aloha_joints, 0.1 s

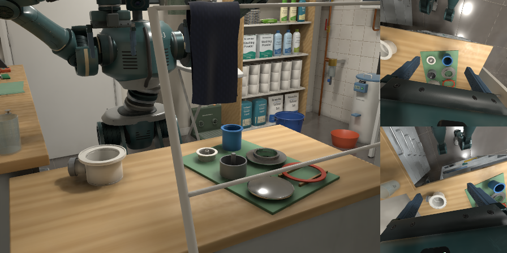R joints 138 44 -99 116 -48 98 -108, 316 -154 308, 0 0 -100, 0 100 0, 110. L joints 133 31 -101 96 -53 98 -116, 400 115 317, 0 0 -100, 0 100 0, 110. Torso joints 362. Base. Camera 1403 -353 444, -87 36 -33, 38 92 -2
[2.314, 0.542, -1.767, 1.670, -0.923, 1.710, -2.028, 1.00, 2.412, 0.770, -1.725, 2.017, -0.842, 1.711, -1.890, 1.00, 0.362, 0.000, 0.000, 0.000]

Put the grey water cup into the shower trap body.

[2.314, 0.542, -1.767, 1.671, -0.923, 1.711, -2.028, 1.00, 2.412, 0.770, -1.725, 2.017, -0.841, 1.711, -1.890, 1.00, 0.362, 0.013, -0.002, -0.088]
